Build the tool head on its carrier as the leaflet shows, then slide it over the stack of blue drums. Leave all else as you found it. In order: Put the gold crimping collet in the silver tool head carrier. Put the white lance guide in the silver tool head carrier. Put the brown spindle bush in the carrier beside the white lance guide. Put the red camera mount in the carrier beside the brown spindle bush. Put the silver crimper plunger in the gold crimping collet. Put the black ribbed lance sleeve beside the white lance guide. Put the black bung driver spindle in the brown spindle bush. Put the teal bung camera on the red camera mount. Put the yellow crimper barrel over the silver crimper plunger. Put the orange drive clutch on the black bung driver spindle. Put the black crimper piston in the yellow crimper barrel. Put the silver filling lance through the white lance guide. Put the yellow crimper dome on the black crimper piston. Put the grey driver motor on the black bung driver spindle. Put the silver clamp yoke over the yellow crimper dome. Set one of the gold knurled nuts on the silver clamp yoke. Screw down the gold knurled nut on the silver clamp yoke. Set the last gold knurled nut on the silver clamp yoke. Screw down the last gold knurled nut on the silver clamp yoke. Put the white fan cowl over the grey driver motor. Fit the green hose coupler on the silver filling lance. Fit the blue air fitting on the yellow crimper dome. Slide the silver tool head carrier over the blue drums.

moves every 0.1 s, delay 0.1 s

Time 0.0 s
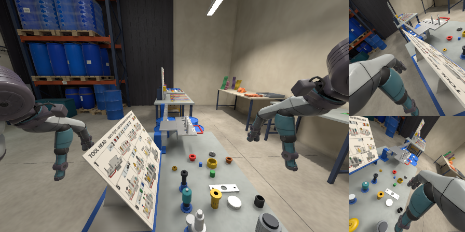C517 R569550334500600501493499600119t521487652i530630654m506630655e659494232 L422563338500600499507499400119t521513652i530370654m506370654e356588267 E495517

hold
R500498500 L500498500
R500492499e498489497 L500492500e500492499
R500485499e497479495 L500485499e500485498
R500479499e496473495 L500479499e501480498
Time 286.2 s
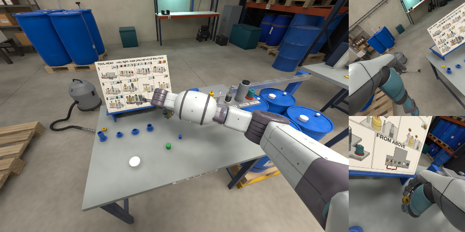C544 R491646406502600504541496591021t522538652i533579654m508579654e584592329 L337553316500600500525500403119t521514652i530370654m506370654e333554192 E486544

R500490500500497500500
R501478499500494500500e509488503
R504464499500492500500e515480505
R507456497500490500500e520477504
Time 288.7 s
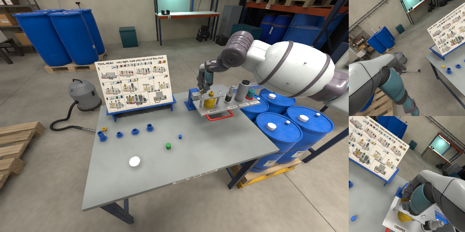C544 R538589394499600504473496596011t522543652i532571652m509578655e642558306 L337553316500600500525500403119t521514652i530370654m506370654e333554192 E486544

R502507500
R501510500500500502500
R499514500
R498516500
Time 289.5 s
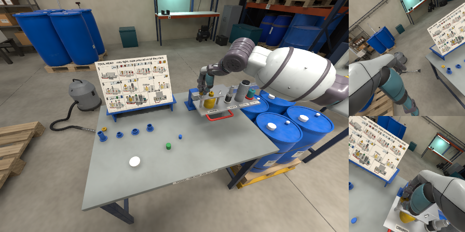C544 R539592395494600505473494596010t522544652i533572653m509577655e644559303 L337553316500600500525500403119t521514652i530370654m506370654e333554192 E486544

Rt501507498i500498499m500492497
R500505500
R500502499
R500502500t501505499i500498500m500493497
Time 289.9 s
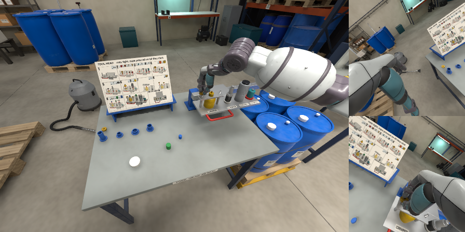C544 R539592395494600505473494596009t522545651i533572653m509577655e644559303 L337554316500600500525500403119t521514652i530370654m506370654e333554192 E486544

R499502500t500504499i500499500m500494497
R498502500
Rt500503499m499495498
R497503499
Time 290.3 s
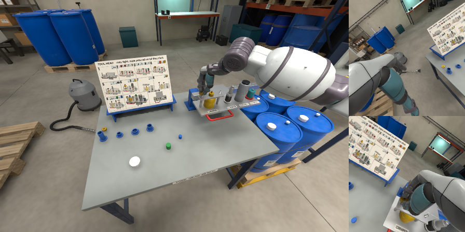C544 R539592395494600504473495596009t522545652i533571653m509577655e643559304 L337553316500600500525500403119t521514652i530370654m506370654e333554192 E486544

R497502498t501505499m500494498
R498502497t501502500i500501501m500497499
R499503497
hold
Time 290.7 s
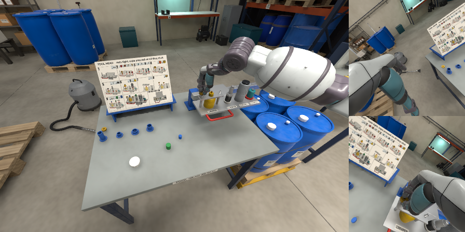C544 R539592395495600504473494596010t522545652i533572654m509577655e643559303 L337553316500600500525500403119t521514652i530370654m506370654e333554192 E486544

R500503498m500495498
R500503499i500499500
R500503500t500501500
R500503501
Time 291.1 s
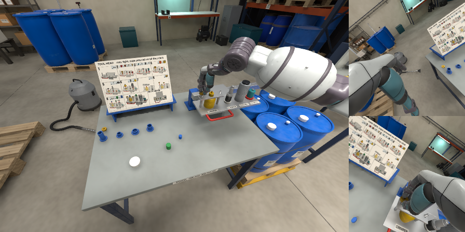C544 R539592395494600504473494596009t522545652i533572654m509577655e644559303 L337553316500600500525500403119t521514652i530370654m506370654e333554192 E486544

R499503501
R498503500m500496499
R498503499
R498506498t500502499
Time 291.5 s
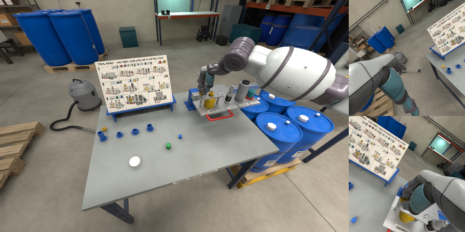C544 R539592395494600504473494596009t522544652i533571654m509575655e644559303 L337553316500600500525500403119t521514652i530370654m506370654e333554192 E486544

R498508498m500496499
hold
hold
hold
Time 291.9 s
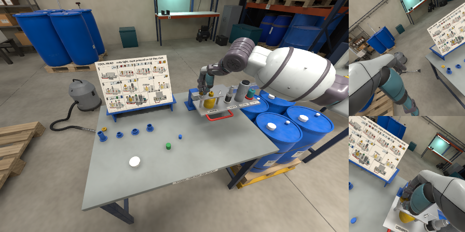C544 R539592395494600505473494596008t522545652i533572654m508576655e644560303 L337553316500600500525500403119t521514652i530370654m506370654e333554192 E486544

R498502499
R498496498
R498491499t500502500
R499489499
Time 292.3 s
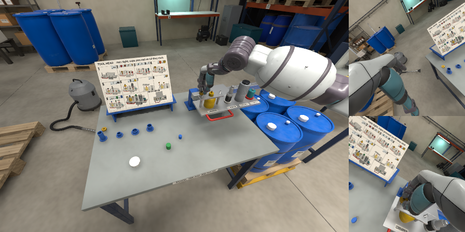C544 R539591394494600504473495596007t522545652i533571654m509574654e643559303 L337553316500600500525500403119t521514652i530370654m506370654e333554192 E486544

R500493499
Rt500502500i500499500m500499500
Rt500496502i500501501m500500501
R500500501t500499502i500497501m500497501
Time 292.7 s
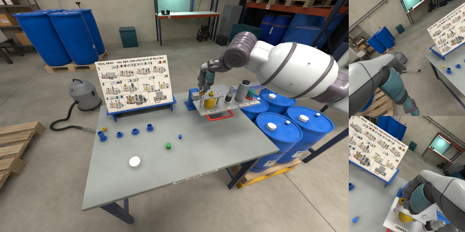C544 R539588394495600504473495596005t522546652i533571654m509571654e643559304 L337553316500600500525500403119t521514652i530370654m506370654e333554192 E486544

Rt500502501i500496500m500496500
Rt500505500i500494500m500495500
Rt500506500i500495500m500495500
Rt500503499i500498499m500499499
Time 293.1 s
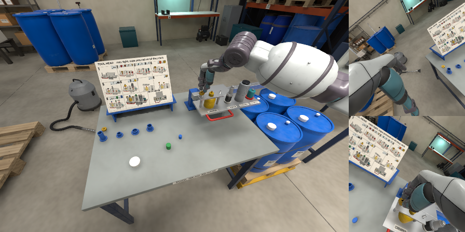C544 R539588394495600504473495596000t522549653i534566655m509566655e643559304 L337553316500600500525500403119t521514652i530370654m506370654e333554192 E486544

R500500500500500499500t500508497i499496498m500497498
R501498501499500498500t501512496i499494498m500495498e497495504
R501495501498500496500m500494498
R501495501t501510497i499494498
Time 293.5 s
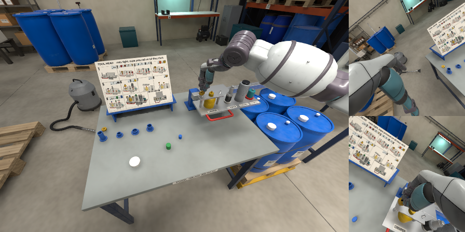C544 R539588395497600503473496596000t522553652i534564654m509564654e643558305 L337553316500600500525500403119t521514652i530370654m506370654e333554192 E486544

hold
R501502500
R501507500
R501509500
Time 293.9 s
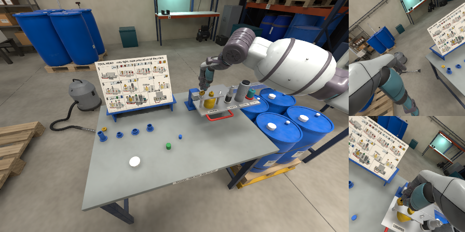C544 R539588395499600502473498596000t522553652i534564654m509564654e642557306 L337554316500600500525500403119t521514652i530370654m506370654e333554192 E486544

R500509500
R500505500
hold
hold
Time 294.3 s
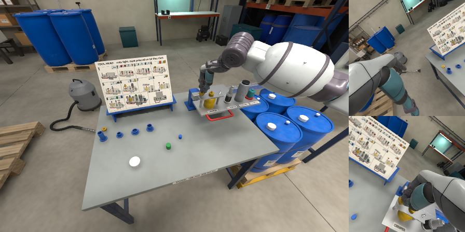C544 R539590395499600502473498596000t521553652i534564654m509564654e642558306 L337554316500600500525500403119t521514652i530370654m506370654e333554192 E486544

hold
Rm499496498
Rt501502499i500502500m500503500
Rt500487501i500513501m500515501
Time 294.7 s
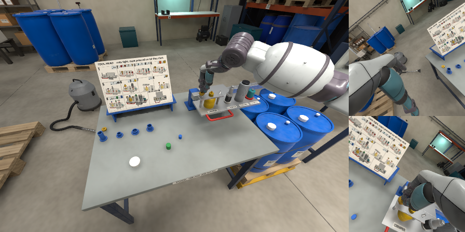C544 R539590395499600502473498596000t521553652i534564654m509564654e642558305 L337554316500600500525500403119t521514652i530370654m506370654e333554192 E486544

Rt501483501i502523502m501522502
Rt500479501i499515501m500518501
Rt500485500i499511499m500510500
hold
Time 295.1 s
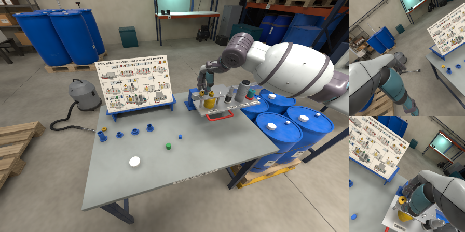C544 R539591395499600502473498596030t522534653i534583656m509585655e642558305 L337554316500600500525500403119t521514652i530370654m506370654e333554192 E486544

Rt500497500
hold
hold
R499502501
R496513506499500499500
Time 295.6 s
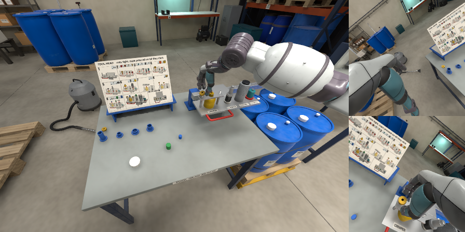C544 R539590395499600502473498596038t522529653i533587654m509587655e642558305 L337554316500600500525500403119t521514652i530370654m506370654e333554192 E486544

R492522510498500498500
R485518511
R480507510
R482500514
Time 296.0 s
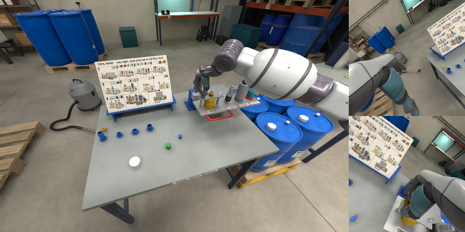C544 R535597398500600500473500596041t521525654i533587654m509587655e638562309 L337554316500600500525500403119t521514652i530370654m506370654e333554192 E486544

R489498520t500505499e485500514
R502499524t499506499
R514500522t498505499
R523500511t496502500
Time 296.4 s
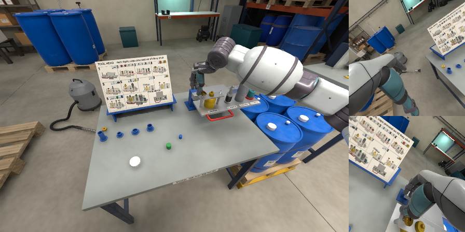C544 R532597406501600500473500596037t525530653i533587654m509587655e632562314 L338554316500600500525500403119t521514652i530370654m506370654e334554192 E486544

R527500497t495500500
R522501483t494496500
R513503475t493491501
R498502476t498493501
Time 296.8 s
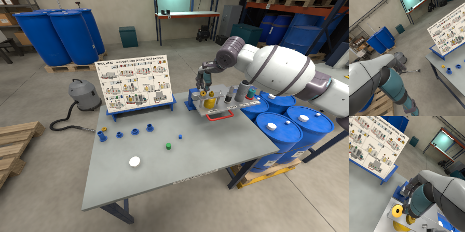C544 R540597404500600500473500596034t520533652i533587654m509587655e637561310 L337553316500600500524500403119t521514652i530370654m506370654e333554192 E486544

R487500482t501497501
R480500493t502499500e492500508
R478500503t503500500
R482500514
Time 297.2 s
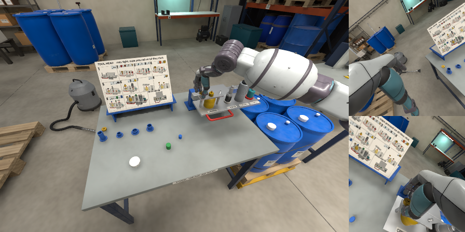C544 R534597399500600501473500596039t520528653i533587654m509587655e636562311 L337553316500600500525500403119t521514652i530370654m506370654e333554192 E486544

R490501521t501501500
R502500523
R513500520
R521499509
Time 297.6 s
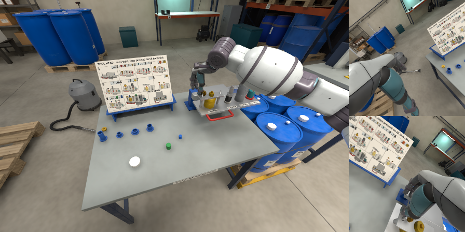C544 R533597407501600500473500596038t521529653i533587654m509587655e632563314 L337554316500600500525500403119t521514652i530370654m506370654e333554192 E486544

R524499496
R519499484
R509501477e517494485
R496501478
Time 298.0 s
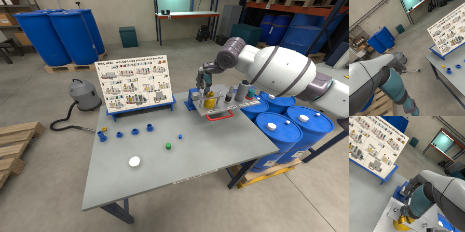C544 R541597402500600500473500596038t521529653i533587654m509587655e639561308 L337553316500600500524500403119t521514652i530370654m506370654e333554192 E486544

R486500483
R480500493
R478501503
R482501514
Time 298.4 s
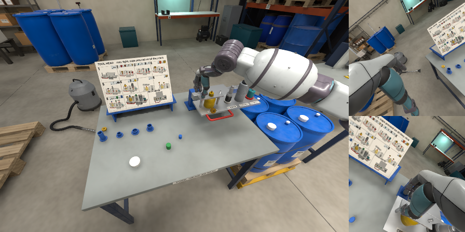C544 R535597398500600501473499596038t521529653i533587654m509587655e638561309 L337553316500600500525500403119t521514652i530370654m506370654e333554192 E486544

R490500520
R502500523
R513500521
R521499509e511493492
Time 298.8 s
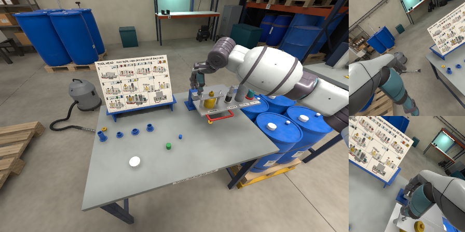C544 R533597408501600500473500596038t521529653i533587654m509587655e632563314 L337553316500600500525500403119t521514652i530370654m506370654e333554192 E486544

R524499495e519492485
R519499484
R508501477
R496500478
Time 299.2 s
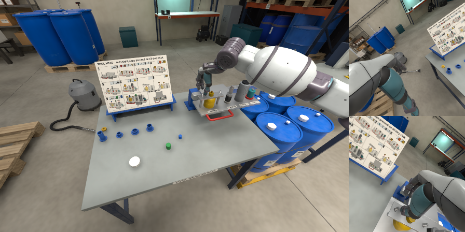C544 R541597404500600500473500596038t521529653i533587654m509587655e637561310 L337553316500600500524500403119t521514652i530370654m506370654e333554192 E486544

R487501483
R480500493
R478500503
R482500514
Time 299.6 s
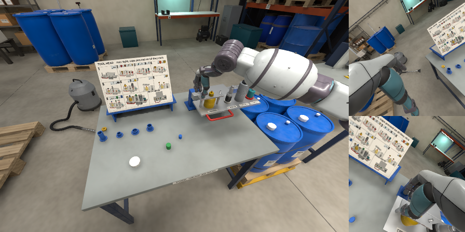C544 R535597398500600501473499596038t521529653i533587654m509587655e638561309 L337553316500600500525500403119t521514652i530370654m506370654e333554192 E486544

R490501521
R502501523
R513500520e500496501
R522499509
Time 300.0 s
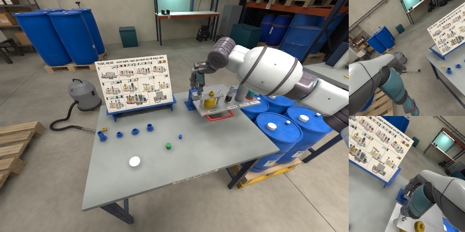C544 R532597407501600500473500596038t521529653i533587654m509587655e632563314 L337553316500600500525500403119t521514652i530370654m506370654e333554192 E486544

R524499495
R518500483
R508499478
R496500478
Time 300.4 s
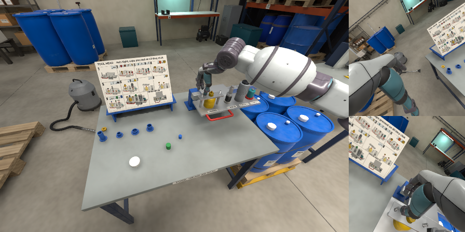C544 R540597404500600500473500596038t521529653i533587654m509587655e637561310 L337553316500600500524500403119t521514652i530370654m506370654e333554192 E486544

R487501482
R480501493
R478501503499500500500
R481500514e482502516
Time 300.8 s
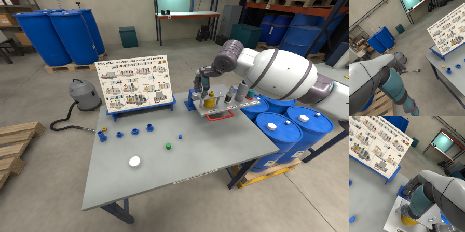C544 R535597398500600500473500596038t521529653i533587654m509587655e638562309 L337553316500600500525500403119t521514652i530370654m506370654e333554192 E486544

R489500522e485499514
R502500525
R514501521
R523498510
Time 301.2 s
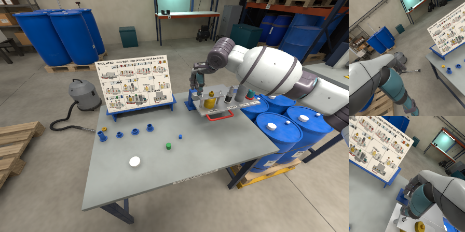C544 R532598407500600499473501596038t521529653i533587654m509587655e632562315 L337554316500600500525500403119t521514652i530370654m506370654e333554192 E486544

R526500495
R520500482
R509499476
R496500476
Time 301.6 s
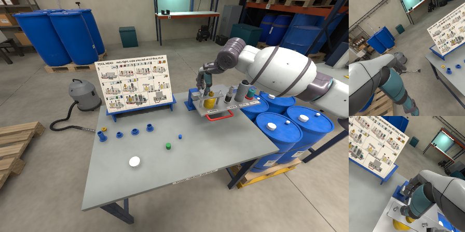C544 R541597404500600500473500596038t521529653i533587654m509587655e637561309 L337553316500600500524500403119t521514652i530370654m506370654e333554192 E486544

R487501481
R489501490
hold
R500500500
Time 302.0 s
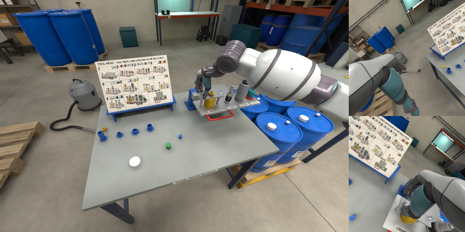C544 R538597397500600500473500596038t521529653i533587654m509587655e640561307 L337554316500600500525500403119t521514652i530370654m506370654e333554192 E486544

hold
hold
hold
hold
R500500500
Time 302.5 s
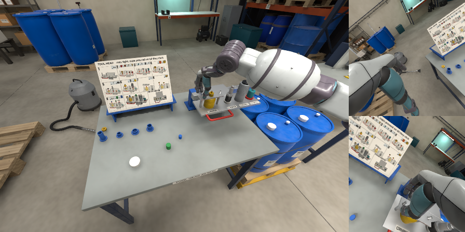C544 R538597397500600500473500596038t521529653i533587654m509587655e639561308 L337553316500600500525500403119t521514652i530370654m506370654e333554192 E486544

R494500501
R484500504
R480500511e483501516
R483500519
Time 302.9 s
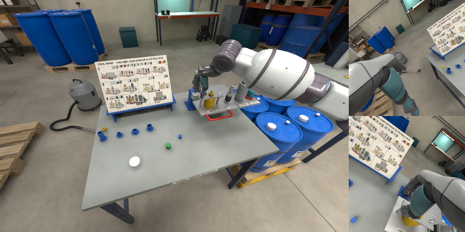C544 R532597400500600500473500596038t521529653i533587654m509587655e635562312 L337553316500600500525500403119t521514652i530370654m506370654e333554192 E486544

R495500524
R509501524
R520499516
R526499502
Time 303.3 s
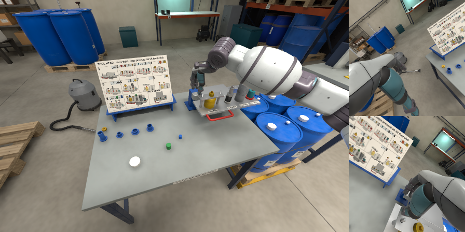C544 R533597408500600499473501596038t521529653i533587654m509587655e632563315 L337554316500600500525500403119t521514652i530370654m506370654e333554192 E486544

R524500489
R515500479
R502500475
R490500477
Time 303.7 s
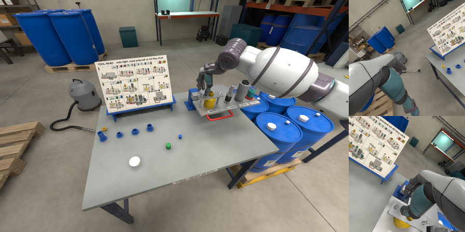C544 R541597401500600500473500596038t521529653i533587654m509587655e639561307 L337553316500600500524500403119t521514652i530370654m506370654e333554192 E486544

R481500486e495500505
R476501498e487502513
R478500510
R484500519
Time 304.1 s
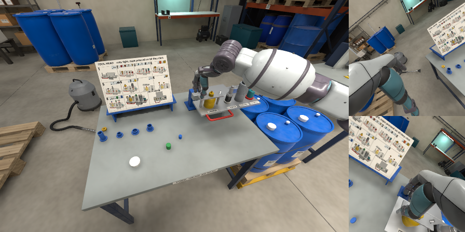C544 R533597399500600500473500596038t521529653i533587654m509587655e637562310 L337553316500600500525500403119t521514652i530370654m506370654e333554192 E486544

R495500524
R509500525
R519500516
R526499502
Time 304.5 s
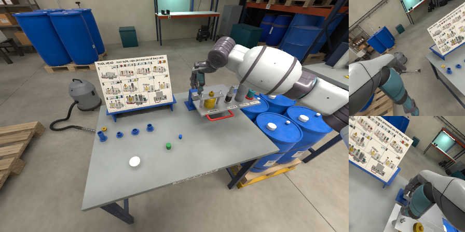C544 R533597408500600499473501596038t521529653i533587654m509587655e631563315 L337553316500600500525500403119t521514652i530370654m506370654e333554192 E486544

R524499489
R515500478e520493482
R502501475
R490500478
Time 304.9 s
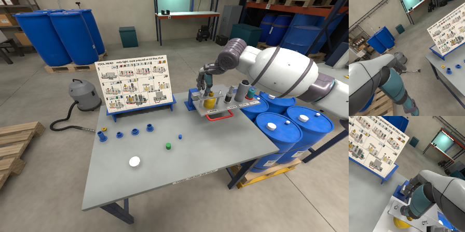C544 R541598403500600500473500596038t521529653i533587654m509587655e638561309 L337553316500600500524500403119t521514652i530370654m506370654e333554192 E486544

R481501486
R476500497
R478500509
R484500520
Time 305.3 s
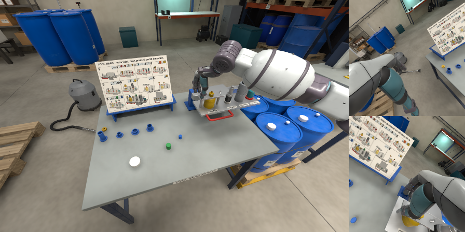C544 R533598398500600500473500596038t521529653i533587654m509587655e637562310 L337554316500600500525500403119t521514652i530370654m506370654e333554192 E486544

R496500525
R509500525e496497505
R520500516
R526499502
